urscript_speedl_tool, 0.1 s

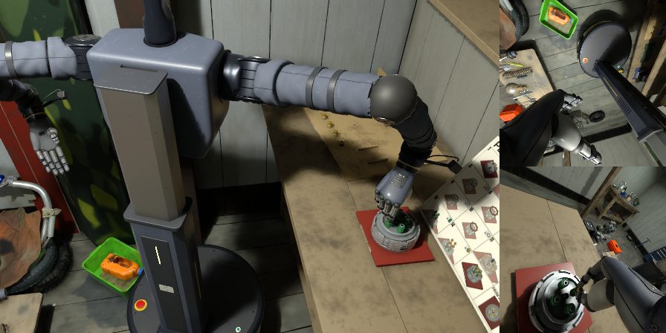R 375 903 763, 1 100 0, -64 1 -77, 0, tips 12 35 124, 17 56 125, 7 45 63, -10 43 57, -22 42 51. L -581 886 993, 59 9 -80, 10 -99 -4, 96, tips 15 12 123, 21 -106 124, 4 -106 125, -13 -107 122, -28 -104 102. Base. Camera 1798, 0 69 73, 100 1 0

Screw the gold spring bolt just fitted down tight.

speedl(in_tool([0.000, 0.000, 0.000, -0.01, 0.01, 0.17]), a=5) # right
rq_move(255) # right
set_thumb([0.021, 0.009, -0.001]) # right
set_index([0.000, 0.000, 0.000]) # right
set_middle([0.000, 0.000, 0.000]) # right
set_ring([-0.005, 0.012, -0.015]) # right
set_little([0.000, 0.000, 0.000]) # right
speedl(in_tool([0.000, 0.000, 0.000, 0.00, 0.00, 0.00]), a=5) # left
rq_move(0) # left
set_thumb([0.000, 0.000, 0.000]) # left
set_index([0.000, 0.000, 0.000]) # left
set_middle([0.000, 0.000, 0.000]) # left
set_ring([0.000, 0.000, 0.000]) # left
set_little([0.000, 0.000, 0.000]) # left
set_base([0.000, 0.000, 0.00])
